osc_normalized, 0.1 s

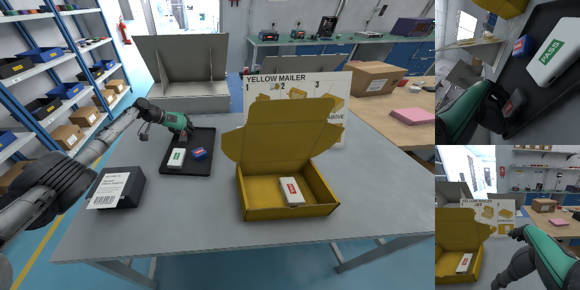R 361 -415 261, 25 56 -79, 97 -20 17, 96, tips 15 -12 123, 21 106 124, 4 106 125, -13 107 122, -28 104 102. L 704 226 20, 46 -4 -89, -6 100 -7, 29, tips 15 -25 124, 21 -68 125, 3 -69 125, -13 -63 122, -27 -65 109. Base. Head 6 35. Camera 145 9 475, 73 8 -67, 10 -99 -1

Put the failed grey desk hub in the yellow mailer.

[0.000, 0.000, 0.000, 0.000, 0.000, 0.000, -1.00, 0.000, 0.000, 0.000, 0.000, 0.000, 0.000, 0.000, 0.000, 0.000, 0.000, 0.000, 0.000, 0.000, 0.000, 0.000, 0.001, 0.000, 0.010, 0.000, 0.000, 0.000, 0.72, 0.000, 0.000, 0.000, 0.000, 0.000, 0.000, 0.004, -0.007, 0.005, 0.000, 0.000, 0.000, 0.000, 0.000, 0.000, 0.000, 0.000, 0.000, 0.000, 0.000]
